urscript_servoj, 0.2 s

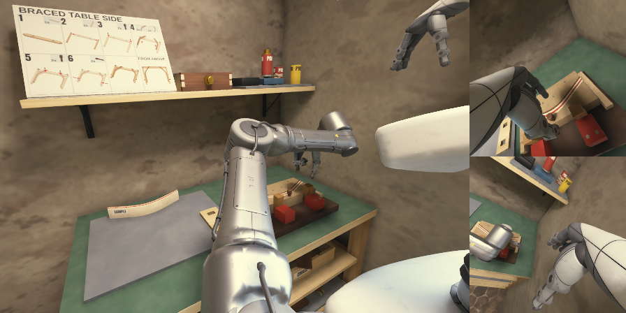R joints 137 79 -73 69 -80 112 -156, 469 -323 560, 0 0 -100, 100 0 0, 104, tips 9 -10 133, 25 112 135, 7 113 135, -11 113 131. L joints 113 16 -86 77 75 -90 104, 691 -153 189, 5 1 -100, -94 -34 -5, 38, tips 12 -13 134, 16 -88 136, 7 -47 80, -11 -43 71. Torso joints 593. Base. Camera -45 267 525, 93 -18 -32, -20 -98 -3
servoj([2.3927, 1.3739, -1.2781, 1.2102, -1.4016, 1.9528, -2.7289]) # right
rq_move(0) # right
set_thumb([0.009, -0.010, 0.133]) # right
set_index([0.025, 0.112, 0.135]) # right
set_middle([0.007, 0.113, 0.135]) # right
set_ring([-0.011, 0.113, 0.131]) # right
servoj([1.9796, 0.2738, -1.4947, 1.3485, 1.3169, -1.5730, 1.8199]) # left
rq_move(160) # left
set_thumb([0.012, -0.013, 0.134]) # left
set_index([0.016, -0.088, 0.136]) # left
set_middle([0.007, -0.047, 0.080]) # left
set_ring([-0.011, -0.043, 0.071]) # left
set_torso([0.593])
set_base([0.000, 0.000, 0.0000])

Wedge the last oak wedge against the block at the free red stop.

servoj([2.3913, 1.3751, -1.2783, 1.2104, -1.4017, 1.9519, -2.7300]) # right
servoj([1.9778, 0.4175, -1.4533, 1.5576, 1.3464, -1.6195, 1.8670]) # left
rq_move(161) # left
set_thumb([0.013, -0.013, 0.134]) # left
set_index([0.016, -0.088, 0.135]) # left
set_base([0.000, 0.000, -0.0004])
